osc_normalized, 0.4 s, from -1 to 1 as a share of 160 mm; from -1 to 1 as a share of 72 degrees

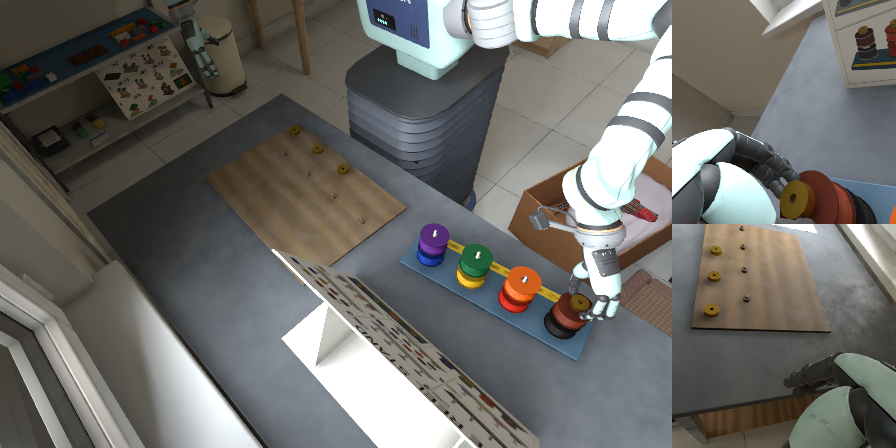R 423 -366 901, -45 -3 -89, 64 69 -34, 81, tips 13 -10 103, 18 89 104, 3 90 105. L 399 643 847, 0 -1 -100, -49 -87 1, 27, tips 12 -19 104, 21 -60 106, 5 -58 105. Base. Camera 873 618 1500, -38 -47 -80, -72 70 -7

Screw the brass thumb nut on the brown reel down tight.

[0.002, -0.002, -0.002, 0.000, 0.000, 0.000, -1.00, 0.000, 0.000, 0.000, 0.000, 0.000, 0.000, 0.000, 0.000, 0.000, 0.004, -0.004, 0.002, -0.001, 0.000, 0.628, 0.15, 0.001, 0.006, 0.000, -0.001, -0.011, -0.007, 0.000, -0.023, 0.000, 0.000, 0.000, 0.000]
